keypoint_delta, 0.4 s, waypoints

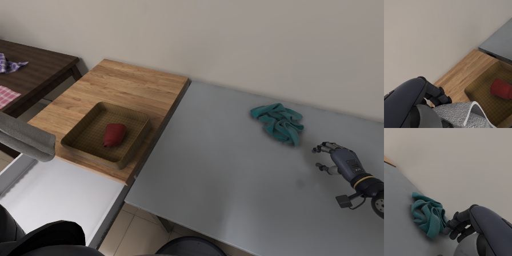R 454 570 308, -7 83 55, -12 -56 82, 34, tips 15 23 124, 21 71 125, 4 72 125, -13 72 122, -28 74 109. L -551 307 319, 10 98 19, -43 21 -88, 6, tips 12 -40 122, 22 -60 125, 4 -63 125, -13 -57 122, -28 -58 109. Base. Head 12 52. Camera 1447, 0 79 62, 100 0 0

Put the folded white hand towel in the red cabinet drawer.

R500500500501503496500498504t500500500i500500500m500501500r500501500l500500500 L465608490496499508484501499t506486495i499511496m500505498r500501500l500500500 B500500500
